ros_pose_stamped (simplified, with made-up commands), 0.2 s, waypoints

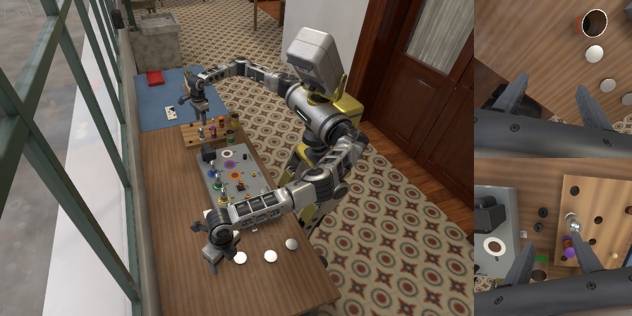R 435 -385 187, 0 0 -100, 24 -97 0, 52. L 592 363 193, 0 0 -100, -90 -44 0, 68. Base. Camera 697 768 1020, -27 -68 -69, -92 38 -2
right_pose: {position: {x: 0.4355, y: -0.3855, z: 0.1866}, orientation: {x: -0.993, y: -0.119, z: 0.000, w: 0.002}}
right_gripper: {position: 0.0521}
left_pose: {position: {x: 0.5915, y: 0.3627, z: 0.1929}, orientation: {x: 0.849, y: -0.528, z: 0.001, w: 0.001}}
left_gripper: {position: 0.0682}
base: {forward: 0.0000, left: 0.0000, turn_left: 0.000}

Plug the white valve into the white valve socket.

right_pose: {position: {x: 0.4309, y: -0.4195, z: 0.1727}, orientation: {x: -0.981, y: -0.196, z: 0.000, w: 0.001}}
left_pose: {position: {x: 0.5915, y: 0.3627, z: 0.1928}, orientation: {x: 0.849, y: -0.528, z: 0.000, w: 0.001}}
base: {forward: -0.0001, left: 0.0000, turn_left: 0.000}
